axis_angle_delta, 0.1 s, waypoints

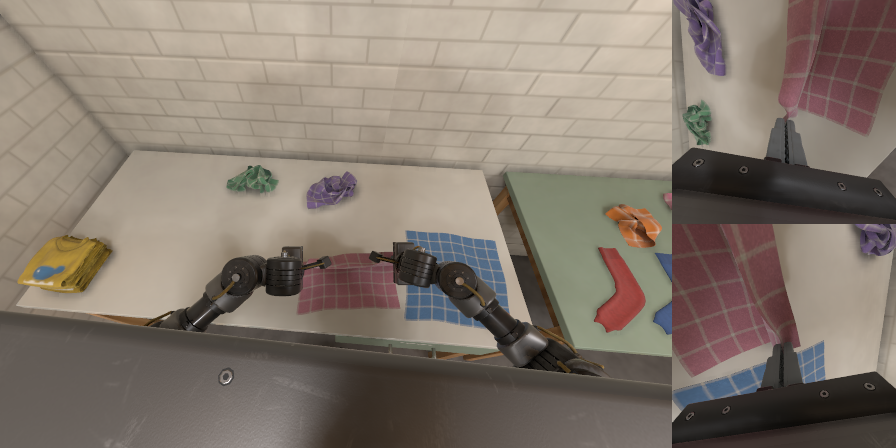R 460 -141 891, 49 5 -87, 86 9 50, 2. L 401 146 925, 49 6 -87, -86 -9 -50, 2. Base. Head 6 57. Camera 119 7 1598, 54 5 -84, 10 -99 0

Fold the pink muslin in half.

right position: -1.0 0.0 -0.4; rotation: 0.16 -0.97 0.17 1.7; gripper: 0.5
left position: -1.3 -0.2 -0.6; rotation: -0.05 0.97 -0.22 3.3; gripper: 0.0
base: 0.0 0.0 0.1
head: 0.9 0.3
